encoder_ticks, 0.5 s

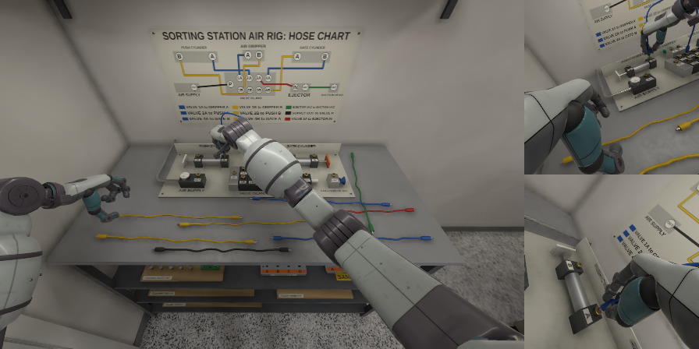R joints 55 2 -44 73 17 -54 1, 854 166 95, 37 -2 -93, 71 65 27, 0, tips 20 49 152, 35 72 156, 8 61 152. L joints 3 36 24 118 56 -80 6, 526 457 116, 5 -26 -96, -100 2 -5, 35, tips 24 -20 140, 23 -97 141, 8 -54 93. Torso joints 561. Base. Head 0 45. Camera 119 0 664, 71 0 -71, 0 -100 0
2674,2072,1542,2881,2244,1438,2059,0,20,49,152,35,72,156,8,61,152,2085,2463,2321,3388,2680,1136,2112,35,24,-20,140,23,-97,141,8,-54,93,561,0,0,2048,2047,2560

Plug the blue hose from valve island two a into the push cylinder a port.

2673,2073,1542,2887,2241,1434,2061,0,24,68,145,31,58,150,8,54,149,2086,2463,2321,3388,2681,1136,2112,35,24,-20,140,23,-98,141,9,-54,93,560,0,0,2048,2048,2559
